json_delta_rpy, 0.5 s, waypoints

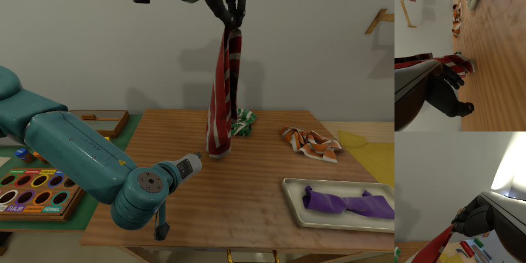R 570 -81 1278, 46 -48 -74, 51 -54 67, 0, tips 15 41 125, 21 48 125, 6 46 124. L 433 46 933, 58 28 -76, -51 85 -8, 44, tips 15 -17 124, 21 -76 126, 4 -77 125. Base. Head 0 42. Camera 176 0 1309, 74 0 -67, 0 -100 0

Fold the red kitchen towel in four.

{"right": {"position": {"x": 2.1, "y": 11.8, "z": -13.4}, "rotation": {"roll": 0.0, "pitch": 0.0, "yaw": 2.1}, "thumb": {"thumb_x": 4.0, "thumb_y": 31.0, "thumb_z": -15.6}, "index": {"index_x": -3.1, "index_y": -20.8, "index_z": -10.8}, "middle": {"middle_x": -1.6, "middle_y": -8.0, "middle_z": -4.4}}, "left": {"position": {"x": 4.7, "y": 2.2, "z": -5.5}, "rotation": {"roll": 2.1, "pitch": -4.4, "yaw": 4.0}, "thumb": {"thumb_x": -0.1, "thumb_y": -0.6, "thumb_z": 0.7}, "index": {"index_x": 0.5, "index_y": 0.1, "index_z": 0.0}, "middle": {"middle_x": 0.0, "middle_y": -0.3, "middle_z": 0.1}}}
